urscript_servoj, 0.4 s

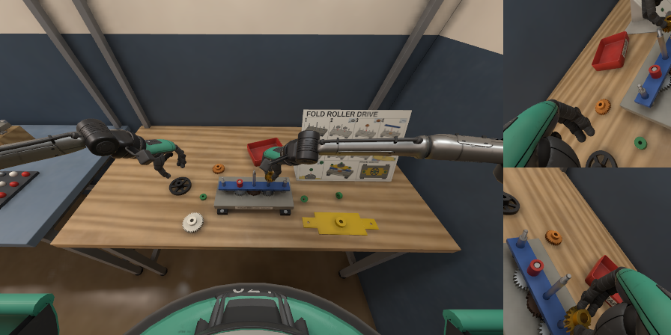R joints 89 45 -108 112 48 -47 58, 465 -67 150, -1 -1 -100, 88 47 -1, 16, tips 15 31 124, 24 62 125, 6 62 124, -10 42 56, -22 42 51. L joints 100 78 -114 118 72 -40 19, 448 253 193, 0 1 -100, -88 48 1, 38, tips 15 -20 124, 24 -73 125, 6 -74 125, -10 -40 66, -22 -39 59. Torso joints 369. Base. Head 0 47. Camera 90 1 605, 66 0 -75, 0 -100 0
servoj([1.5455, 0.7874, -1.8930, 1.9573, 0.8379, -0.8259, 1.0052]) # right
rq_move(212) # right
set_thumb([0.015, 0.031, 0.124]) # right
set_index([0.024, 0.062, 0.125]) # right
set_middle([0.006, 0.062, 0.124]) # right
set_ring([-0.010, 0.042, 0.056]) # right
set_little([-0.022, 0.042, 0.051]) # right
servoj([1.7419, 1.3554, -1.9871, 2.0653, 1.2634, -0.6991, 0.3282]) # left
rq_move(153) # left
set_thumb([0.015, -0.020, 0.124]) # left
set_index([0.024, -0.073, 0.125]) # left
set_middle([0.006, -0.074, 0.125]) # left
set_ring([-0.010, -0.040, 0.066]) # left
set_little([-0.022, -0.039, 0.059]) # left
set_torso([0.369])
set_base([0.000, 0.000, 0.0000])
set_head([0.0005, 0.8212])

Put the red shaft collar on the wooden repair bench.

servoj([1.5966, 0.9856, -1.8968, 2.0237, 0.9511, -0.7786, 0.8203]) # right
rq_move(251) # right
set_thumb([0.017, 0.045, 0.119]) # right
set_index([0.022, 0.052, 0.122]) # right
set_middle([0.006, 0.056, 0.123]) # right
set_little([-0.021, 0.041, 0.051]) # right
servoj([1.6844, 1.1980, -1.9581, 2.0785, 1.0938, -0.7207, 0.5874]) # left
rq_move(181) # left
set_thumb([0.015, -0.024, 0.124]) # left
set_index([0.024, -0.071, 0.125]) # left
set_middle([0.006, -0.071, 0.125]) # left
set_little([-0.021, -0.039, 0.059]) # left
set_base([0.000, 0.000, -0.0002])
set_head([0.0006, 0.8188])
